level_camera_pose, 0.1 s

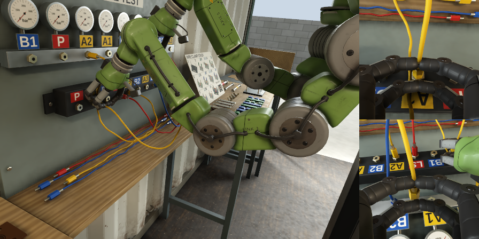R -108 88 774, -55 81 18, -43 -10 -90, 0, tips 19 -11 131, 18 2 130, -18 5 133, -18 -5 133. L -222 241 694, -49 84 24, -43 0 -90, 0, tips 18 5 128, 18 -8 128, -18 -5 132, -18 5 131. Base. Camera 452, 4 36 93, 100 -10 0
R473522443445581518457490410000t500500500i500500500m500500500r500500500 L444560424451584524457500410000t500500500i500500500m500500500r500500500 B500500500

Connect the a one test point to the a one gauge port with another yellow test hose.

R472523444445582518457490410000t500506496i500491494m500485491r500514491 L445560423450584524457500410000t500499497i500509494m500509489r500491489
